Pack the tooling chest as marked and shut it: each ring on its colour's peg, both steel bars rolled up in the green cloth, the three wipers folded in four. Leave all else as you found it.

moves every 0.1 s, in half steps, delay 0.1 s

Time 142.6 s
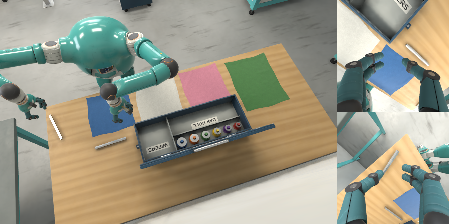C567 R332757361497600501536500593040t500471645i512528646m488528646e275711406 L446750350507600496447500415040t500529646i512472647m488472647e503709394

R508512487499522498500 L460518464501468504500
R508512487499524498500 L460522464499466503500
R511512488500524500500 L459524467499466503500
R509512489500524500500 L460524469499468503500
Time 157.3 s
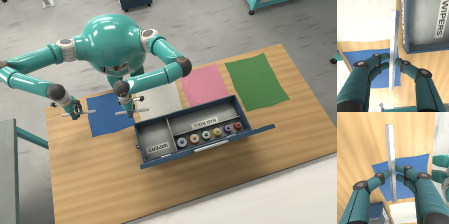C567 R386758361500600500487500599010t500486645i512513646m488513646e317704390 L456758363500600500514500401010t500513645i512486646m488486646e522710397

B497527503
B497528503
B497529503
B497530504
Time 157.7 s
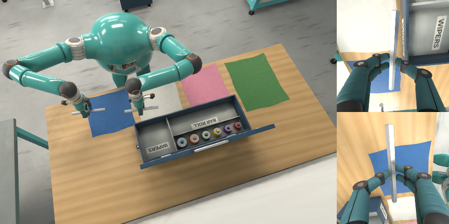C567 R399758364500600500486500599010t500486645i512513646m488513646e330704392 L469758366500600500515500401010t500513645i512486646m488486646e534710401

B496532504
B496533504
B496534504
B496534504
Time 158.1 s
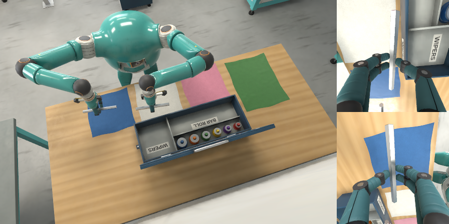C567 R414758367500600500485500599010t500486645i512513646m488513646e345704394 L485758370500600500516500401010t500513645i512486646m488486646e549710406

B496535504
B496536504
B496537504
B495538504
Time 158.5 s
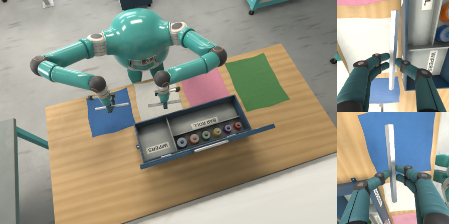C567 R431758371500600500484500599010t500486645i512513646m488513646e361704397 L501758375500600500517500401010t500513645i512486646m488486646e565710412

Rm500486494 B495539505
L498498501 B495539505
B496539505
B496540504
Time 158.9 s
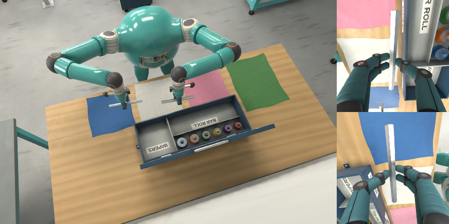C567 R449758376500600500482500598010t500486645i512513646m488513646e379704401 L519758381500600500519500402010t500513645i512486646m488486646e583710418

B495540504
B495541505
B495541505
B495541505
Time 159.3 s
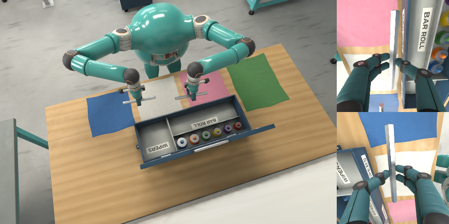C567 R468758380500600500481500598010t500486645i512513646m488513646e397704405 L538758387500600500520500402010t500513645i512486646m488486646e601710425

B495541505
B496541505
B496541505
B495541505
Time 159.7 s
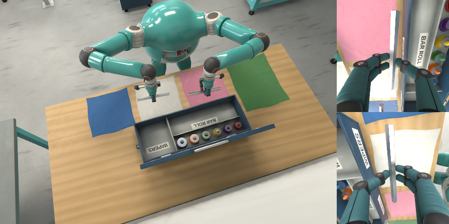C567 R487758385500600500479500598010t500486645i512513646m488513646e415704409 L557758393500600500521500402010t500513645i512486646m488486646e619710432

B495541504
B495541504
B495540505
B495540505
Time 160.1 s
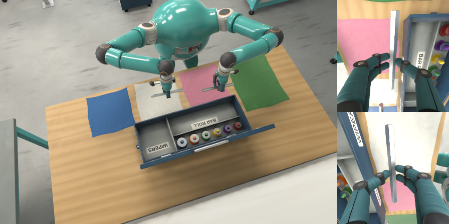C567 R505758391500600500478500598010t500486645i512513646m488513646e434704413 L575758399500600500523500403010t500513645i512486646m488486646e637710439

B496539505
B496539504
B495538504
B495537504
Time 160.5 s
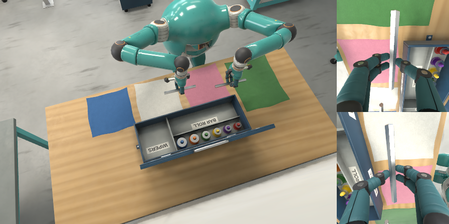C567 R523758396500600500477500597010t500486645i512513646m488513646e451704418 L593758405500600500524500403010t500513645i512486646m488486646e654710447

B496537505
B496536505
B496535504
B496534504
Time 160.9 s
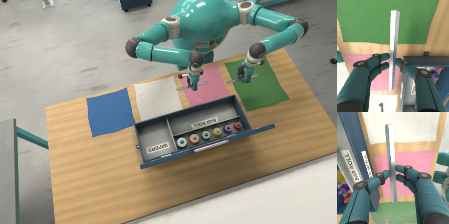C567 R537758401500600500476500597010t500486645i512513646m488513646e463704421 L607758411500600500525500403010t500513645i512486646m488486646e666710452

B496533504
B496532504
B497531503
B497530503
